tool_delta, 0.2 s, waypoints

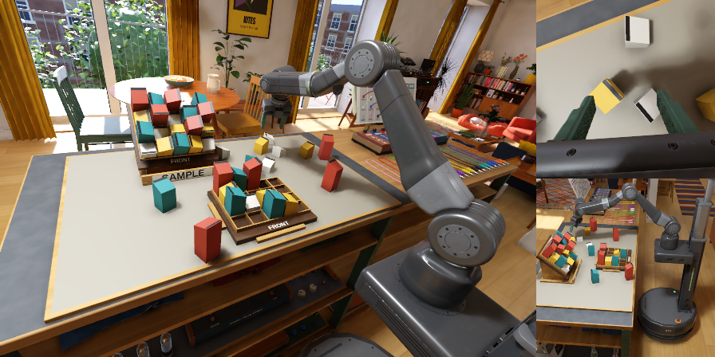R 68 372 1056, -6 93 35, 97 -3 24, 72. Base. Camera 515, 7 51 85, 99 -14 0

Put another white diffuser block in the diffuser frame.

R577524558500511507500 B500500500
